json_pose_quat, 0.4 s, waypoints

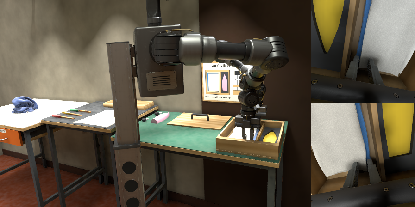R 451 -60 46, 0 0 -100, 81 -58 0, 22. L 577 114 44, 0 0 -100, -81 58 0, 22. Base. Camera -69 -1163 535, 8 97 -23, 99 -10 -7
{"right": {"position": [0.451, -0.060, 0.046], "rotation": [0.001, -0.889, -0.458, 0.002], "gripper": 0.022}, "left": {"position": [0.577, 0.114, 0.044], "rotation": [0.001, 0.457, -0.889, 0.000], "gripper": 0.022}, "base": [0.000, 0.000, 0.000]}

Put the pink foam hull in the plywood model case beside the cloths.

{"right": {"position": [0.460, -0.060, 0.132], "rotation": [0.001, -0.846, -0.534, -0.001], "gripper": 0.062}, "left": {"position": [0.576, 0.113, 0.101]}}
